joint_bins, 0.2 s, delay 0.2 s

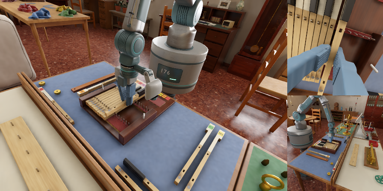R joints 12 42 118 5 19 2, 489 -91 793, 1 3 -100, 32 95 3, 11. Torso joints 183. Base. Camera 920 119 1196, -76 -25 -60, -39 92 10

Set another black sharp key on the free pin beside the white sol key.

128 131 127 129 126 127 0 128 128 128 128
